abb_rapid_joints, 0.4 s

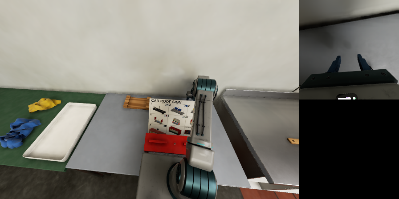R joints 10 63 -9 64 10 53 -18, 696 -161 53, 0 0 -100, -4 -100 0, 53. Torso joints 591. Base. Camera 3 159 782, 68 8 -73, 11 -99 0
MoveAbsJ [9.9,63.4,-8.7,64.3,9.9,53.1,-17.6], vmax, fine, tool0;
g_MoveTo 52.5;
Set_torso [590.6];
Set_base [0.0,0.0,0.0];

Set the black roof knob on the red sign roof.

MoveAbsJ [12.0,62.4,-6.4,67.4,7.5,50.7,-27.0], vmax, fine, tool0;
